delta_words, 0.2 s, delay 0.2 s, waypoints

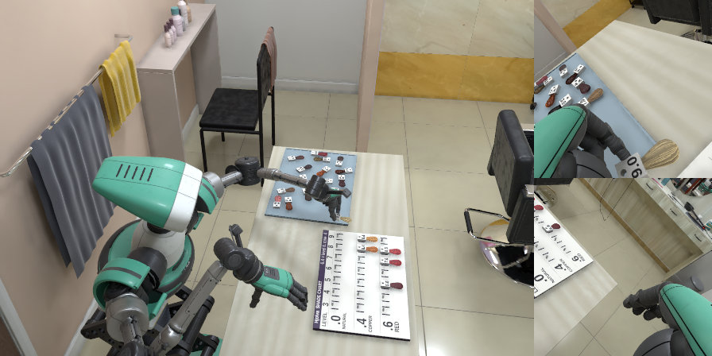R 5 1020 838, 1 100 1, 99 -1 10, 96, tips 15 -12 123, 21 106 124, 4 106 125, -13 107 122, -28 104 102. L 226 1281 1449, 16 99 -7, -42 0 -91, 12, tips 15 -27 124, 16 -63 126, 6 -45 62, -10 -43 55, -22 -42 50. Base. Camera 2191, -1 61 79, 100 2 0

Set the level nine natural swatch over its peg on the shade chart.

R away 1 tipaway 0t500500500 L right 7 down 16 near 49 ccw 12 tipleft 1 close 12t501487496i502512497m500500500r500501500l501500500 B501500500
